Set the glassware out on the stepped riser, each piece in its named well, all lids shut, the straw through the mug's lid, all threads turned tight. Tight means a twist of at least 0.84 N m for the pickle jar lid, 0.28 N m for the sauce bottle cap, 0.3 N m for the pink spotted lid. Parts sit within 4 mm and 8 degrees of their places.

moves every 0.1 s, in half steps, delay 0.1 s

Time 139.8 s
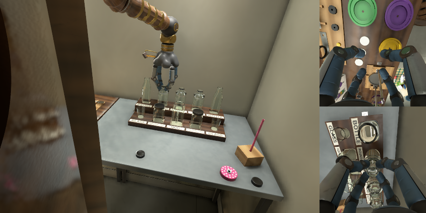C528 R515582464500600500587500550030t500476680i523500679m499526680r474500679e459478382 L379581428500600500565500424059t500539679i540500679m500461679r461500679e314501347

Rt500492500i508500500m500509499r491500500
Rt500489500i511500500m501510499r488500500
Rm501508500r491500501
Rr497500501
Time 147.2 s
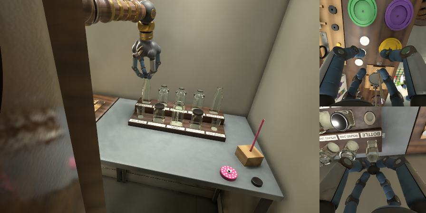C528 R492568466504597524450482585030t500476679i526500678m501526679r476500679e442495356 L379581428500600500565500424059t500539679i540500679m500461679r461500679e314501347

R504508499
R503500501m499491496
R503498503
R503500503498500501500
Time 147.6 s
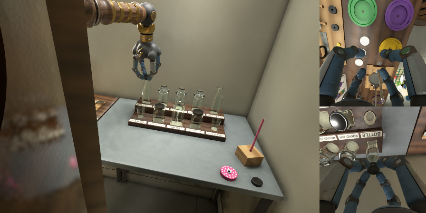C528 R492570466504597524450482585030t500476679i526500678m501526679r476500679e443496356 L379581428500600500565500424059t500539679i540500679m500461679r461500679e314501347

R503500503488500502500
R504502507477500506500
R504502507468500506500i491501496r507499497e548460579
R504502507470500506500e551462576
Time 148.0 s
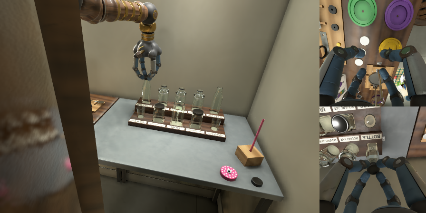C528 R492570467503599515450489586030t500476679i526500678m500526679r476500679e447493363 L379581428500600500565500424059t500539679i540500679m500461679r461500679e314501347

R503500501482500504500
R501500496
R499502492
R500504494
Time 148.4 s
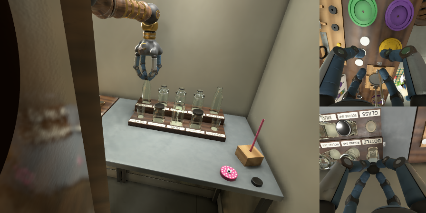C528 R493571468500600500450500587030t500476679i526501678m500526679r476499679e453488372 L379581428500600500565500424059t500539679i540500679m500461679r461500679e314501347

R501504497
hold
R504502499
hold
